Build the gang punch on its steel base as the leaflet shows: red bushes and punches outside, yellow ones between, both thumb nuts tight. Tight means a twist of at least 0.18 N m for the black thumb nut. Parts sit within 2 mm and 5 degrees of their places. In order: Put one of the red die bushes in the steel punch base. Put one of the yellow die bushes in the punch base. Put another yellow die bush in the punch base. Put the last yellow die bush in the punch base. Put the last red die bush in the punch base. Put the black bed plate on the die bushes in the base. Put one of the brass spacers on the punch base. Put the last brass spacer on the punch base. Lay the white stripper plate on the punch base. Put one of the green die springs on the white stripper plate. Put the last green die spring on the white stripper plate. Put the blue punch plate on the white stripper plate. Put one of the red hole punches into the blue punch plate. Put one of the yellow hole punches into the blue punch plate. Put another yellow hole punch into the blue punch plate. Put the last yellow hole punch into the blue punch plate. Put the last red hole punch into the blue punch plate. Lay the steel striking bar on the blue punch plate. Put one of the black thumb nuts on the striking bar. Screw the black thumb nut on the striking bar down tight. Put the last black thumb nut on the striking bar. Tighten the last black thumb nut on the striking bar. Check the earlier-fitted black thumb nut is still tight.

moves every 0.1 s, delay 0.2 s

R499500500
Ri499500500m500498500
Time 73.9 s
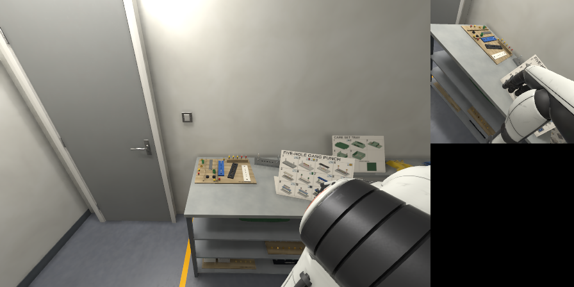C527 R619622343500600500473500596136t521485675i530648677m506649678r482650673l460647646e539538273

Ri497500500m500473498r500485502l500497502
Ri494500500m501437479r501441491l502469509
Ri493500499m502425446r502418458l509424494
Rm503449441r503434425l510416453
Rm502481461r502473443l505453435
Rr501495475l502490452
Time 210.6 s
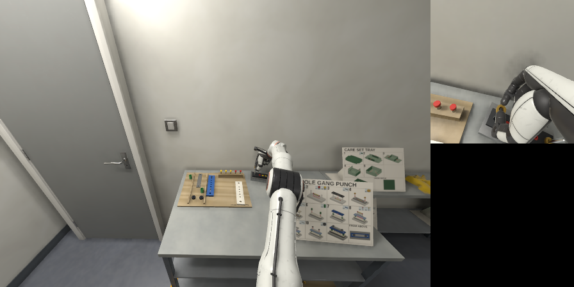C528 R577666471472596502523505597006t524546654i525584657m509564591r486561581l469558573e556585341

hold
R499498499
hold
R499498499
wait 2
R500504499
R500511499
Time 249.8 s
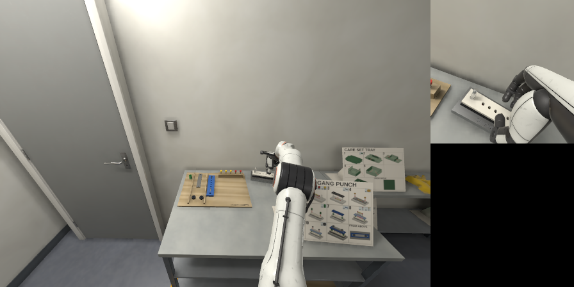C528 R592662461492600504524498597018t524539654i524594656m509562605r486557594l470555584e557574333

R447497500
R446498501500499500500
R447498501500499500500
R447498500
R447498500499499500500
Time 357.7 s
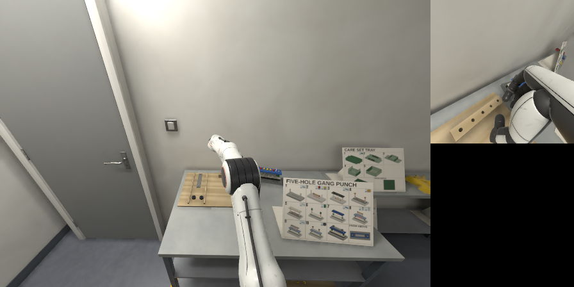C528 R527655462499599515592495540018t524538654i525594656m509562605r486557594l470555585e517570335

R459505494500517502500
R461510494500516502500
R465514495501515502500
R477528496500510502500
R490543497499504501500
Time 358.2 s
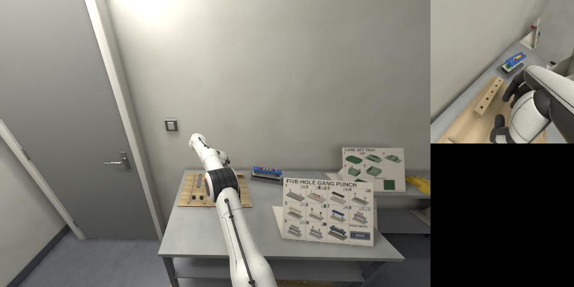C528 R505658459501599517600498507018t524538654i525594656m509562605r486557594l470555585e504587343

R499545498
R501534499500500501500
R501517499
hold
hold
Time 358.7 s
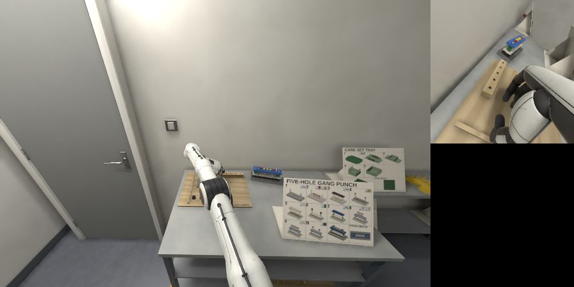C528 R499676459501599517600499498018t524538654i525594656m509562605r486557594l470555585e500600347

R501499499
R501500499
hold
hold
R502499499
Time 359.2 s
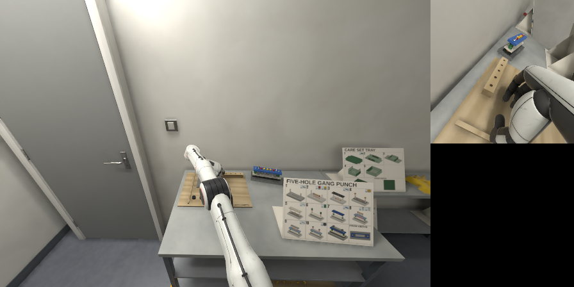C528 R499678459501599517600500498018t524538654i525594656m509562605r486557594l470555585e500600347

hold
hold
hold
B501503500
B504513500
B508528500
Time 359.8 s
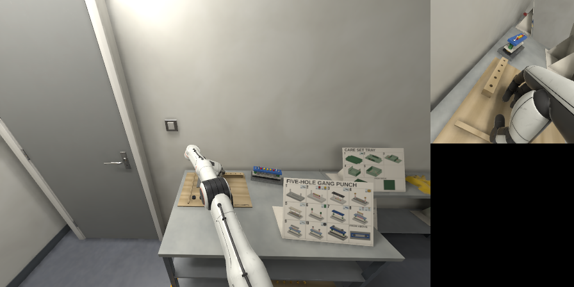C528 R499678459501599517600500498018t524538654i525594656m509562605r486557594l470555585e500600347

B512541500
B514547500
B514545500
B511535500
B506521500
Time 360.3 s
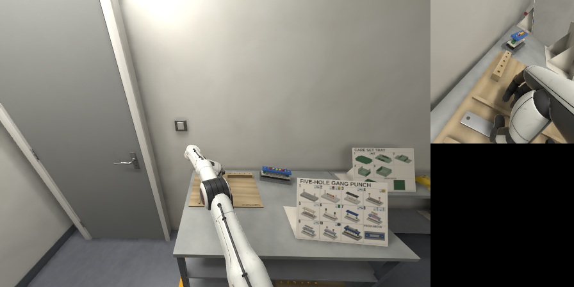C528 R499678459501599517600500498018t524538654i525594656m509562605r486557594l470555585e503600347

hold
hold
hold
hold
hold
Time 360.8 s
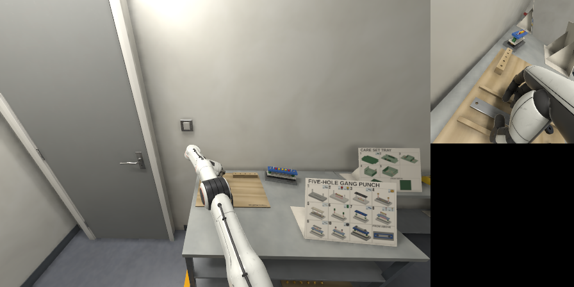C528 R499678459501599517600499498018t524538654i525594656m509562605r486557594l470555585e500600347

hold
hold
R501506499
R501512499
R501514499
R501510499
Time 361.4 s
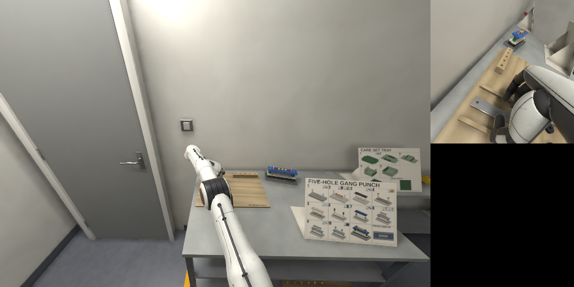C528 R499679459501599517600500498018t524538654i525594656m509562605r486557594l470555585e500600347

R501508498
R501506499
R500504499
R500503499
R501503499t500500501
